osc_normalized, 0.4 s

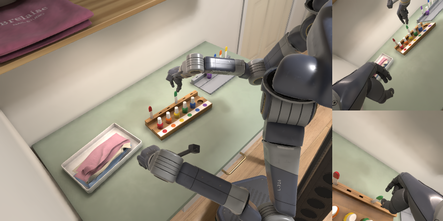R 568 -64 138, 8 -5 -100, 90 -42 10, 11, tips 15 28 124, 15 66 126, 7 43 74, -10 40 66, -21 39 59. L 394 349 157, 8 -4 -100, -86 50 -9, 21, tips 15 -28 124, 23 -65 125, 6 -65 125, -10 -40 66, -21 -39 59. Base. Camera 64 702 895, 43 -57 -70, -84 -53 -8

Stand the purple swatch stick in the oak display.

[-0.003, -0.304, 0.030, 0.004, -0.004, 0.024, 0.76, 0.000, 0.000, 0.000, 0.000, 0.000, 0.000, 0.000, 0.000, 0.000, 0.000, 0.000, 0.000, 0.000, 0.000, 0.000, 0.000, 0.000, 0.000, 0.000, 0.000, 0.000, 0.55, 0.000, 0.000, 0.000, 0.000, 0.000, 0.000, 0.000, 0.000, 0.000, 0.000, 0.000, 0.000, 0.000, 0.000, 0.000, 0.000, 0.000, 0.000]
